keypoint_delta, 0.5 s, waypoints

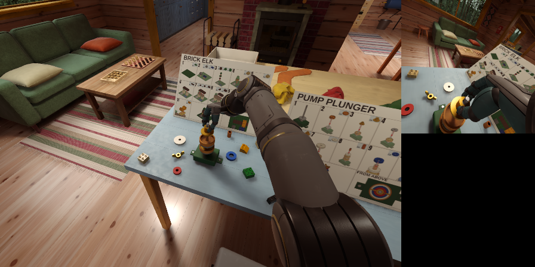R 25 395 445, -29 95 -11, -34 0 94, 17, tips 13 23 104, 20 53 105, 5 53 105. Base. Head 22 44. Camera 1342, 0 69 72, 100 0 0

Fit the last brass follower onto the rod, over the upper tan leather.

R500542500496500514506500486t501510498i499495499m500495498 B500500500 E500500
